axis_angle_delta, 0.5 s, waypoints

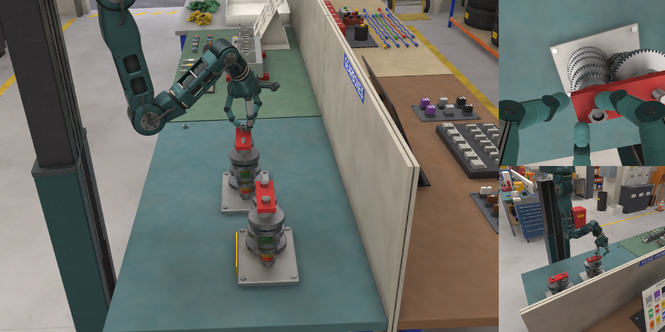R 395 102 224, 0 0 -100, -80 -60 0, 32, tips 0 -25 152, 22 13 153, -21 12 152. Base. Camera 201 -1336 914, 12 86 -50, 99 -16 -4

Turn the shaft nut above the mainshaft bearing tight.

position: -2.6 -1.6 0.0; rotation: 0.99 0.06 -0.11 0.2; gripper: 3.0; thumb: 0.0 0.0 0.0; index: -0.3 -0.1 -0.1; middle: 0.1 -0.1 0.0
base: 0.0 0.0 0.0
